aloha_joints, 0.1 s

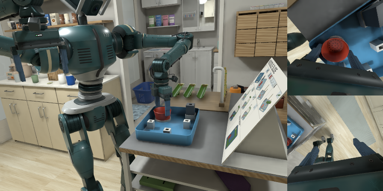R joints 135 65 -110 114 -65 102 -132, 368 -299 319, 0 0 -100, 0 -100 0, 110. L joints 86 48 -105 121 -101 76 -30, 363 169 52, -1 -1 -100, 96 -26 -1, 80. Torso joints 461. Base. Camera 1027 -459 423, -75 59 -31, 64 77 -8
[1.501, 0.834, -1.831, 2.115, -1.768, 1.327, -0.529, 0.73, 2.357, 1.139, -1.924, 1.981, -1.133, 1.782, -2.308, 1.00, 0.461, 0.000, 0.000, 0.000]

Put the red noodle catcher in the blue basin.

[1.500, 0.834, -1.832, 2.115, -1.770, 1.325, -0.528, 0.83, 2.357, 1.138, -1.924, 1.981, -1.133, 1.782, -2.308, 1.00, 0.461, 0.000, 0.000, 0.000]
